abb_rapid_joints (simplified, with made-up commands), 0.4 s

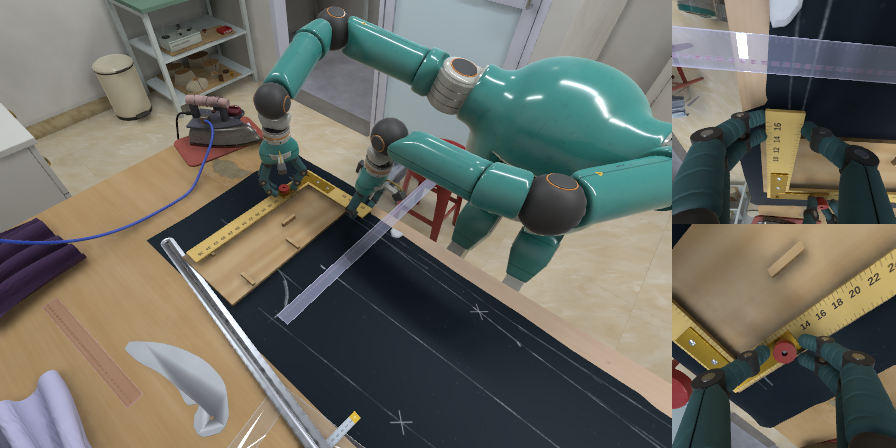R joints 120 104 -93 103 103 -81 57, 475 -446 44, 1 0 -100, 83 -56 1, 30, tips 0 -24 145, 12 24 147, -12 23 147. L joints 131 6 -79 74 -85 73 97, 390 -267 27, 2 -23 -97, 100 2 1, 35, tips 0 26 145, 12 -25 146, -12 -26 146. Torso joints 335. Base. Camera 895 105 672, -49 -44 -75, -67 75 0
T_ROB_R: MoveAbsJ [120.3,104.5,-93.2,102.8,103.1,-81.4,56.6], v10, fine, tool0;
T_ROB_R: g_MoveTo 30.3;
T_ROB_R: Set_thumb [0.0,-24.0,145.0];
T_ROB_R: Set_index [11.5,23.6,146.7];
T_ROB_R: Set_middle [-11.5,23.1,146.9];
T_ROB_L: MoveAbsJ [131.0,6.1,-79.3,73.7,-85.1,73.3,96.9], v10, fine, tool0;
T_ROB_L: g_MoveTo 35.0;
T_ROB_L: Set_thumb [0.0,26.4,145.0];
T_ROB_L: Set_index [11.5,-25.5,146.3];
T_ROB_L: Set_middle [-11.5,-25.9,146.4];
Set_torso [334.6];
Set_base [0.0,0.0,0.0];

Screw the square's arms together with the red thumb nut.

T_ROB_R: MoveAbsJ [116.5,104.7,-89.1,102.6,103.1,-81.5,3.1], v50, fine, tool0;
T_ROB_R: Set_thumb [0.0,-23.5,144.9];
T_ROB_R: Set_index [11.5,23.2,146.7];
T_ROB_R: Set_middle [-11.5,22.9,147.0];
T_ROB_L: g_MoveTo 20.6;
T_ROB_L: Set_thumb [0.0,14.4,141.3];
T_ROB_L: Set_index [11.5,-15.9,143.7];
T_ROB_L: Set_middle [-11.5,-16.0,143.7];
